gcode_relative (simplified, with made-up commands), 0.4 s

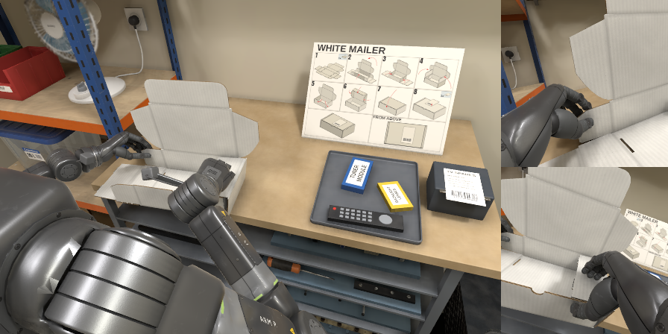R 429 -71 934, 34 35 -87, 94 -8 34, 58, tips 15 10 125, 21 84 126, 4 83 126, -12 86 121, -28 83 109. L 544 190 906, 48 -57 -67, -82 -2 -57, 0, tips 19 -42 124, 28 -58 125, 6 -51 125, -11 -49 119, -28 -53 110. Base. Camera -97 -415 1470, 72 31 -62, 34 -94 -7

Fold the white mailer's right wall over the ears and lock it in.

T1 G91 G1 X0.2 Y2.2 Z2.6 A11.2 B-3.5 C-2.6 S72.6
T1 M100 (thumb) 0.0 -8.7 0.0
T1 M100 (index) -0.1 4.7 0.0
T1 M100 (middle) 0.0 5.7 0.0
T1 M100 (ring) 0.3 9.2 -0.2
T1 M100 (little) 0.0 7.4 -0.5
T2 G91 G1 X0.0 Y-0.3 Z0.0
T2 M100 (index) 0.0 2.4 -1.2
